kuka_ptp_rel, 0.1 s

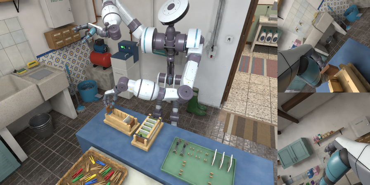R joints 24 137 -3 137 -130 107 -1, 473 -580 668, 68 -67 -30, -55 -73 39, 119, tips 21 -14 152, 30 130 154, 6 130 155. L joints 75 0 -71 88 60 -63 -35, 589 -374 157, 33 -13 -93, 29 96 -3, 8, tips 22 -43 152, 29 -72 154, 6 -72 154. Torso joints 528. Base. Camera 1494 212 1024, -76 -28 -58, -31 95 -5

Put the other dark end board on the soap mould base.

R: PTP_REL {A1 -0.05, A2 0.03, A3 0.10, A4 0.01, A5 0.06, A6 0.05, A7 0.02}
L: PTP_REL {A1 -0.25, A2 0.19, A3 -0.13, A4 0.03, A5 0.31, A6 0.20, A7 -0.68}
L: GRIP(0.0)
